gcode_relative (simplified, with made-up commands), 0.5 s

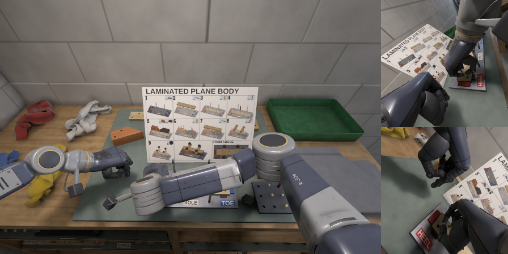R 400 116 53, 6 -11 -99, 96 27 3, 0, tips 19 35 106, 20 53 108, 7 45 62, -10 43 56, -22 42 51. L 424 218 94, 6 -16 -99, -60 78 -16, 0, tips 21 -44 80, 17 -47 124, 6 -43 74, -10 -41 66, -22 -39 60. Base. Head 0 46. Camera 114 2 646, 69 0 -72, 0 -100 0

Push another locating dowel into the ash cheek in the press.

T1 G91 G1 X0.3 Y0.6 Z-4.0 A1.7 B0.0 C-0.5 S0.0
